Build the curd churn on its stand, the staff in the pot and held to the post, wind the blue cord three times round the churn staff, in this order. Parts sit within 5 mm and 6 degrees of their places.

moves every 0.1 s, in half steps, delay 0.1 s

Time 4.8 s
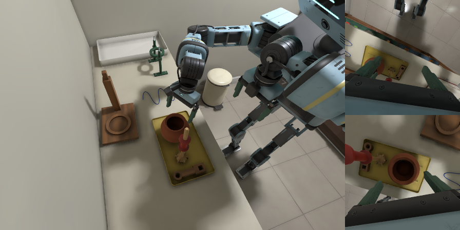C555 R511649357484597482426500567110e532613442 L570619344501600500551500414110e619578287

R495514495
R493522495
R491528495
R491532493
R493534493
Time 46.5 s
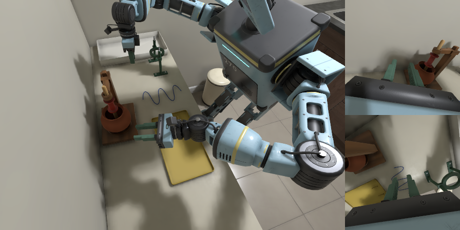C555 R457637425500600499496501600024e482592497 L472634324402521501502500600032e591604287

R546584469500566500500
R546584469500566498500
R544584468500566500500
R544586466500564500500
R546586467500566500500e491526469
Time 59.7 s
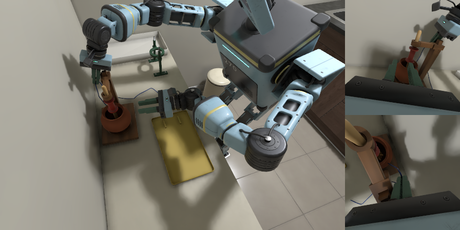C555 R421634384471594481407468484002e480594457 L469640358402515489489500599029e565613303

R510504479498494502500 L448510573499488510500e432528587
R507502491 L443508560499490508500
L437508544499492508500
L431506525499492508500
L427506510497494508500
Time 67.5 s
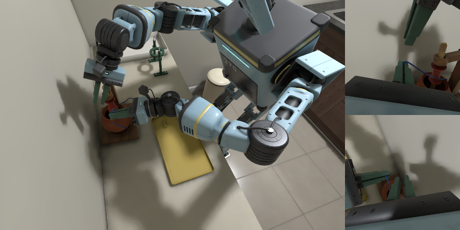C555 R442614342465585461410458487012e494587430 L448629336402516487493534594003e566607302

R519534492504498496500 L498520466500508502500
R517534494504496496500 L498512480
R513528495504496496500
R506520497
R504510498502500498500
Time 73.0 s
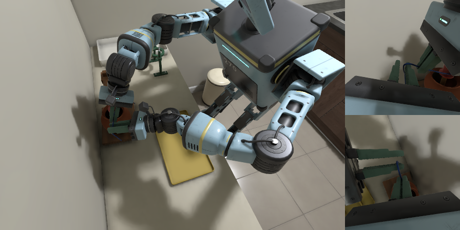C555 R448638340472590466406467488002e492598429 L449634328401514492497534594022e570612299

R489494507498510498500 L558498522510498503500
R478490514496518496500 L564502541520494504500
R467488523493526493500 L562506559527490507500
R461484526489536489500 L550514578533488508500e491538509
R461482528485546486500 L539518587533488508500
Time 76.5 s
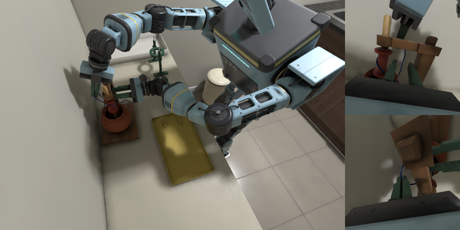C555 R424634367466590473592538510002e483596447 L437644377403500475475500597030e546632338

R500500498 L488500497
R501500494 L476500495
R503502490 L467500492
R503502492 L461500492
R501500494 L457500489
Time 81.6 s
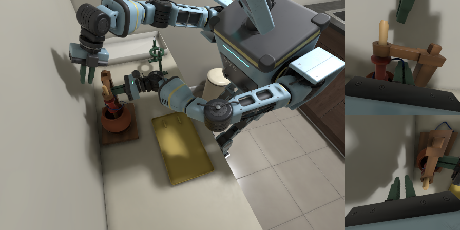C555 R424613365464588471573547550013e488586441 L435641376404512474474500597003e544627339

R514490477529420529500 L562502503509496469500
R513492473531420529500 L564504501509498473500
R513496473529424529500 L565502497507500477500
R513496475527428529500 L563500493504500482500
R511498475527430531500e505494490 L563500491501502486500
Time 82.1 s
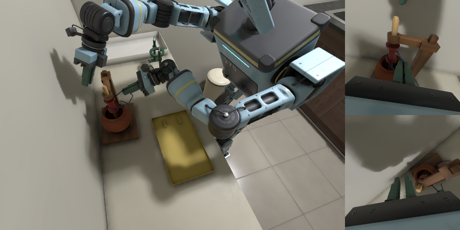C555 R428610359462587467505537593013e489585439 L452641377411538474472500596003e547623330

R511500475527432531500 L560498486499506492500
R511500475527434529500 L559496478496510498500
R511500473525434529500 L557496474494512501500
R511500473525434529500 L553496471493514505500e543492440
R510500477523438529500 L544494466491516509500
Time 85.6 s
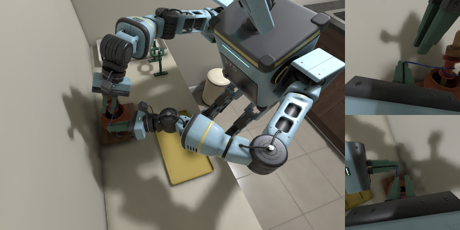C555 R447623339471589465409463482013e495591427 L447634328401514492498534594003e570619299

hold
hold
hold
hold
hold
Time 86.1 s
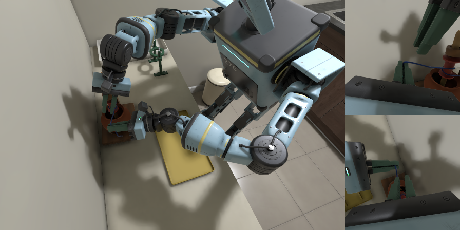C555 R447623339471589465409463482013e495591427 L447634328401514492498534594003e570619299

hold
hold
hold
hold
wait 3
R506508503500504498512
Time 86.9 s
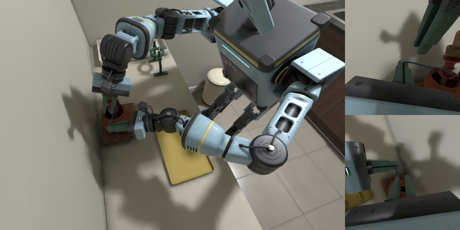C555 R447623339471589465409463482013e495591427 L447634328401514492498534594003e570619299

R512520503498506496500
R512532501498506496500
R508538499500506496500
R501538494500504496500
R495532489
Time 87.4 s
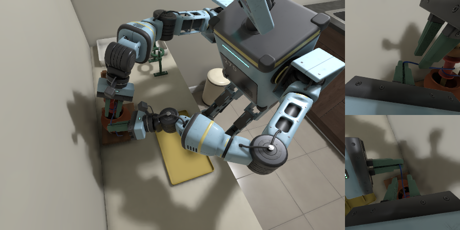C555 R449630340472590466407466487025e493593429 L447634328401514492498534594003e570619299

R493524491
R494514495
R498506498
hold
hold
hold
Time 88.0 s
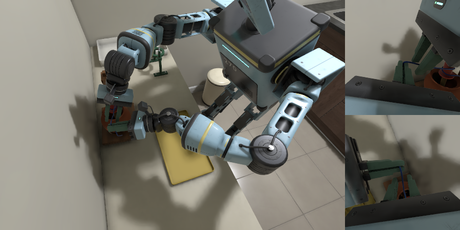C555 R448634338473590466406467488025e494597426 L447634328401514492498534594003e570619299

R500502500500500500474
hold
hold
hold
hold
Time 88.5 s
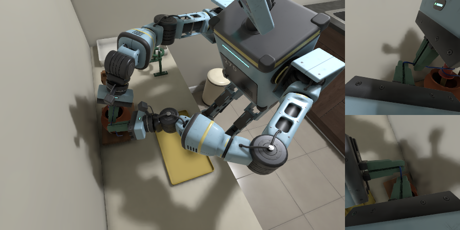C555 R448635338473590466406467487002e494597426 L447634328401514492498534594003e570619299

hold
hold
L500500500500500500513
hold
hold
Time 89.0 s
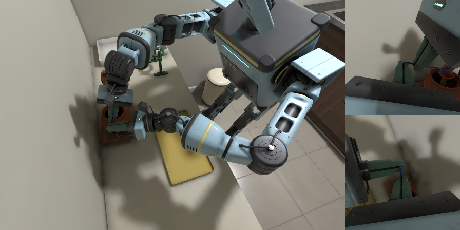C555 R448635338473590466406467488002e494597426 L447634328401514492498534594015e570619299

hold
hold
hold
hold
L512500501500500500514
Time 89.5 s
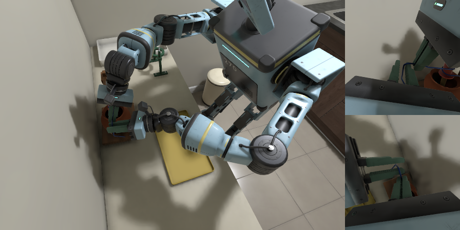C555 R448635338473590466406467488002e494597426 L447634328401514492498534594016e570619299

R500500500500502500500 L526498503
R496498504500504500500 L543496511506498501500
R489498509498508498500 L558496524512496503500
R478500520494518495500e489492513 L566502543522494504500
R469500529493526493500 L562506559529490507500e514534497
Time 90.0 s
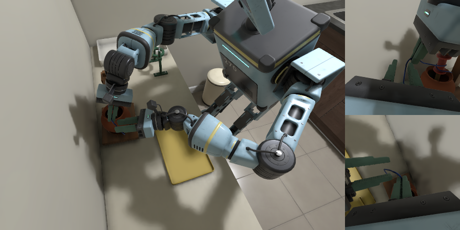C555 R447634339472590467406468491002e494597427 L456634331401514492496530595030e576620296

R462496534491534491500 L552512576533488508500
R460494532487544487500 L539516589531488507500
R461492530484556484500 L520522595523490506500
R465488528480566482500 L502522597515490506500
R469486527476574477500 L482520595508492505500
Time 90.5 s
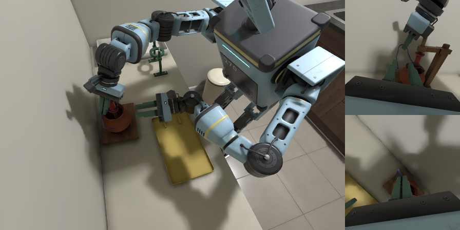C555 R438633347470590468407479529002e491595431 L469637352402511485485504599030e572632301

R469484527472580475500 L464518591502492502500
R473488527472582475500 L447516579500492504500
R477492526472582475500e495492514 L435512564497494506500e441504582
R481496526473584473500e494492515 L427512545497494506500
R483498526473584473500e493496513 L421508526497496508500
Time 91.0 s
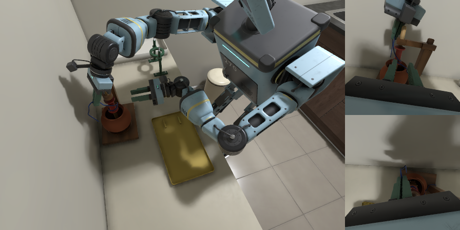C555 R430630354467589470450510586002e489594435 L458642374403507478478500598030e555639323

R487502525473582473500e492500519 L420506512497498508500
R490502523470582475500 L426504500499500508500
R492502523470584475500 L448504497499500506500
R495502524470582475500 L472502497
R496506522470582475500 L488500497
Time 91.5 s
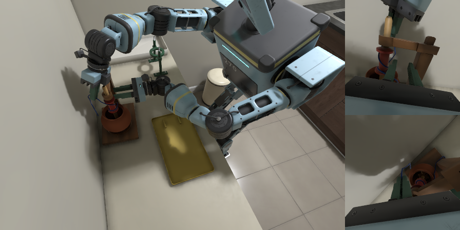C555 R426630361466590472529538588002e486594440 L439644377403500475475500597030e548638338

R494510521470584475500e489502525
R494514519470582475500e492500523
R494514517472576477500
R495512514478560484500
R495508508485540488500
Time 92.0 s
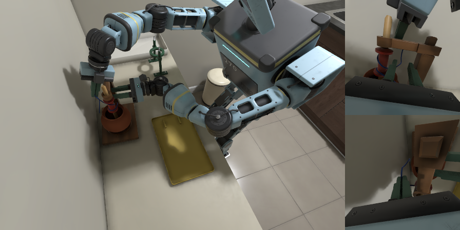C555 R425633366466590473586541530002e483595446 L437644377403500475475500597030e547637339

R498504504493520493500
hold
L500500500
hold
hold
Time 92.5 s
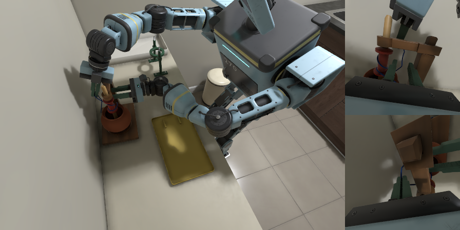C555 R424634368466590473592538511002e483596447 L437644377403500475475500597030e547637339

hold
hold
L500500502
R500500500500502500500
hold
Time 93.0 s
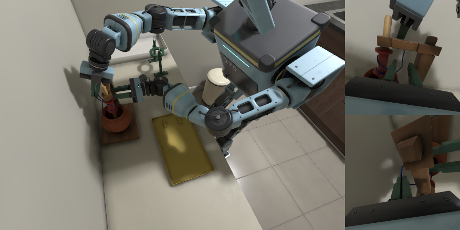C555 R424634368466590473592538511002e483596447 L437644377403500475475500597030e547637339

hold
hold
hold
hold
hold
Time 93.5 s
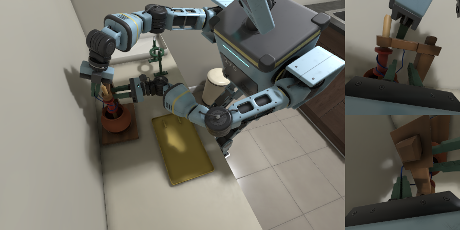C555 R424634368466590473592538510002e483596447 L437644377403500475475500597030e547637339

hold
hold
hold
hold
hold
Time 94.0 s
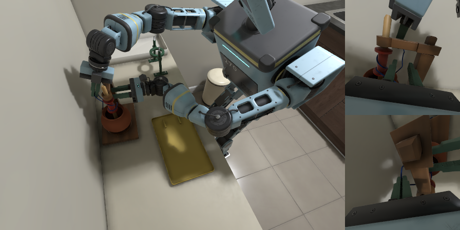C555 R424634368466590473592538510002e483596447 L437644377403500475475500597030e547637339

hold
hold
hold
hold
hold
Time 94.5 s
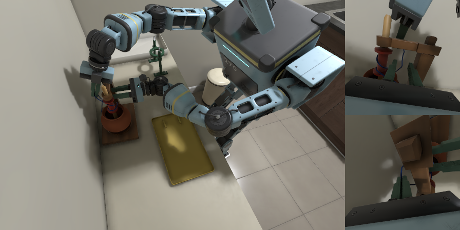C555 R424634368466590473592538510002e483596447 L437644377403500475475500597030e547637339

hold
hold
hold
hold
hold
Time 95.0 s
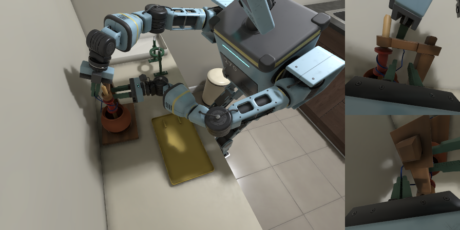C555 R424634368466590473592538510002e483596447 L437644377403500475475500597030e547637339

hold
hold
hold
hold
hold
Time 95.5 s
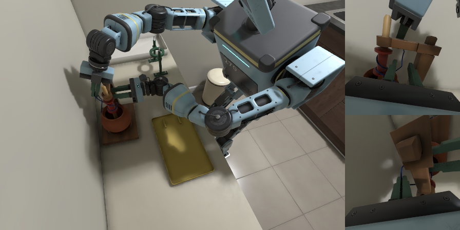C555 R424634368466590473592538510002e483596447 L437644377403500475475500597030e547637339

hold
hold
hold
hold
hold
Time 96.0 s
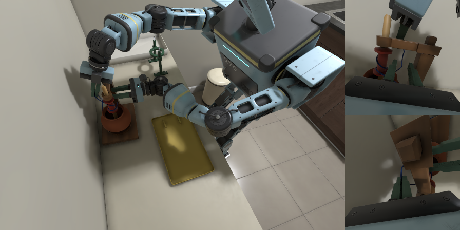C555 R424634368466590473592538510002e483596447 L437644377403500475475500597030e547637339

hold
hold
hold
hold
hold
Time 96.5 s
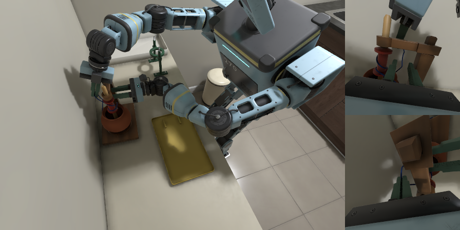C555 R424634368466590473592538510002e483596447 L437644377403500475475500597030e547637339

hold
hold
hold
hold
hold
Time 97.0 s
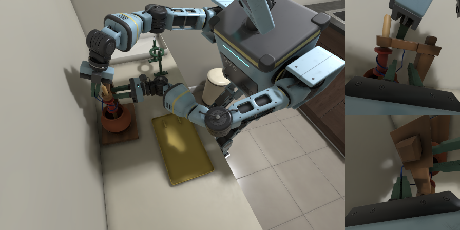C555 R424634368466590473592538510002e483596447 L437644377403500475475500597030e547637339

hold
hold
hold
hold
hold
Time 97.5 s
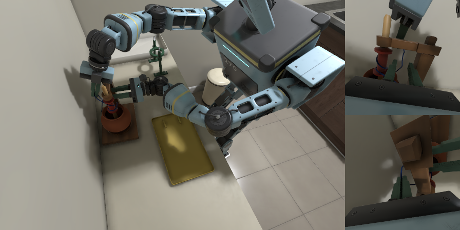C555 R424634368466590473592538510002e483596447 L437644377403500475475500597030e547637339

hold
hold
hold
hold
hold
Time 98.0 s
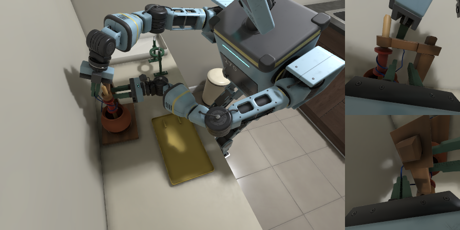C555 R424634368466590473592538510002e483596447 L437644377403500475475500597030e547637339

hold
hold
L494500499
L486502497500500498500
L476502495500500496500
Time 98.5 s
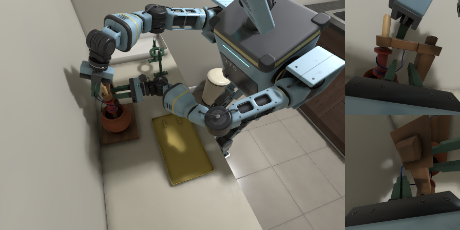C555 R424634368466590473592538510002e483596447 L436644377403500475475500597030e547637340

L469502493500500496500
L461504492500500496500
L457506489
L459506490
L461504490
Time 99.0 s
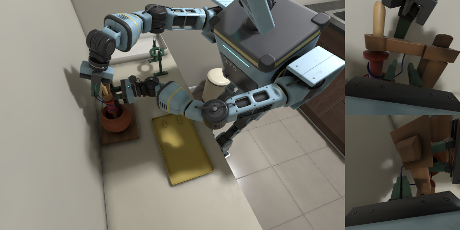C555 R424634368466590473592538510002e483596447 L426645375403503475475500597030e544635346

L471502493
L482502496
L492502497
hold
hold
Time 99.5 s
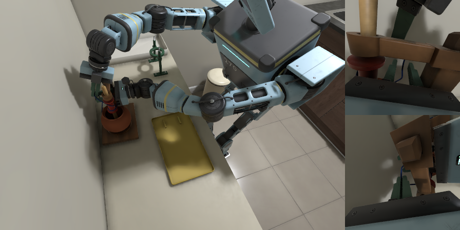C555 R424634368466590473592538510002e483596447 L421646373403503475475500597030e542633353

hold
L500500500500500498470
hold
L500500500
hold
hold
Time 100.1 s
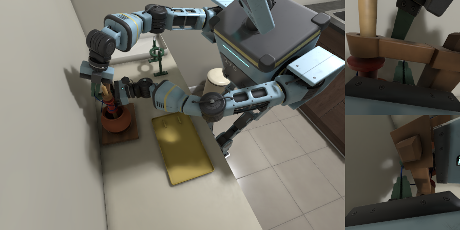C555 R424634368466590473592538510002e483596447 L421646373403504475475500597002e542633353

hold
hold
hold
R500500500500500500511
hold
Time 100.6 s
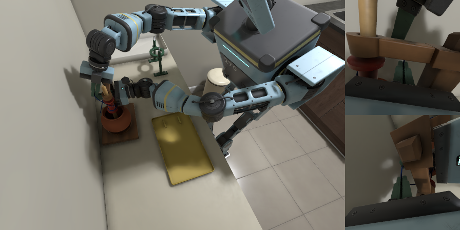C555 R424634368466590473592538510002e483596447 L421646373403504475475500597002e542633353

hold
hold
hold
hold
hold
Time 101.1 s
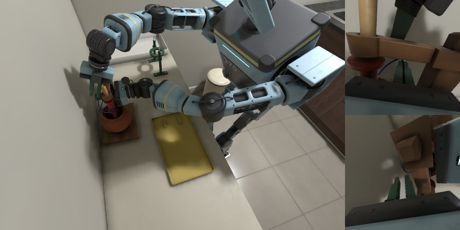C555 R424634368466590473592538510013e483596447 L421646373403504475475500597002e542633353

R498496498
R496490498
R492478497 L506496501500500502500
R490466499500498502500 L512492503
R492446499502492504500 L521486506
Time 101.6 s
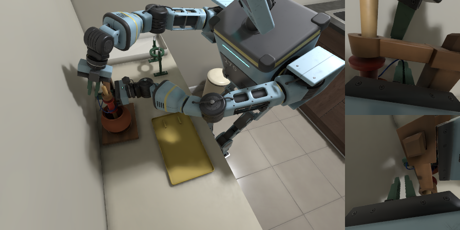C555 R423631367466590473592538510013e484595445 L422645373403503475475500597002e542633353

R496432498505482507500 L533482508
R503428494513464513500 L541482508503498492500
R509434491520446522500 L546488507506496483500
R509450487525432529500 L549494509509494469500
R508468481527424533500e506480499 L552502507512492459500
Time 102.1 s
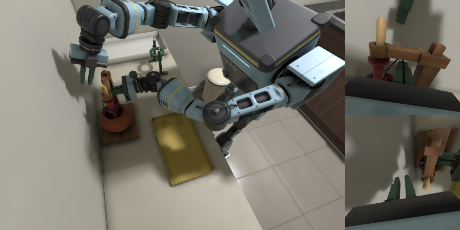C555 R424614366463589472578546543013e487588441 L432642375404513474474500596002e544633343

R505480474528420535500e504486500 L552506507515492451500e496468483
R503486474528420535500 L554510504518492448500
R503490474527426533500 L552512499516494447500
R503494476525432531500 L547514493513496451500
R504496478525438529500 L538508482508502463500
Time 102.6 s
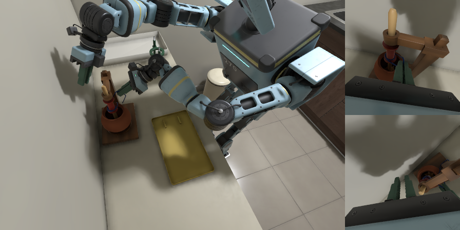C555 R425609359458584465513543589013e489585440 L446644376422556473468500595002e544626339

R504498482523446527500 L529508473501508476500
R506500483522450524500 L520506462493512489500
R506500485522452522500 L511504457486516499500
R506500485522454522500 L501504454479520508500
R506500485522456522500e507494493 L495502455472522515500
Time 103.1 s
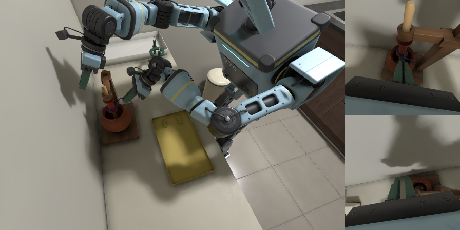C555 R426608355457582462459520589013e489586438 L452645368428566477478510597002e547625331

R506500485522454522500 L489500455467522525500
R505498486522454522500 L482498458462520532500
R505500486522454522500 L478498461460516536500
R505500486520456522500 L475496467458512540500
R505502486516462520500 L475494471459508542500
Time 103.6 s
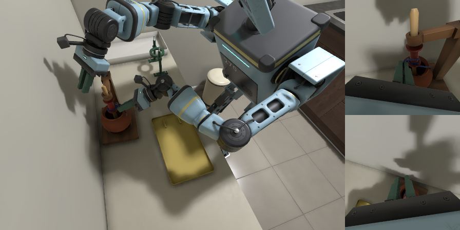C555 R428609350456580460424491565013e491586436 L448645356410535474489538592002e554627319

R505502490512470515500 L474494475462504540500
R503500494509484509500 L482494484471502531500
L489494493480502522500
R500500500 L494498495491500513500
hold
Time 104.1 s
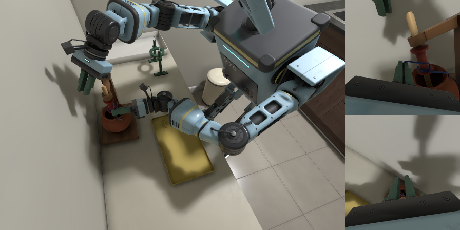C555 R429609348456579458415479549013e491586435 L443644351404501472478557579002e556633319

L500498500500500500500
L500498500
hold
hold
hold
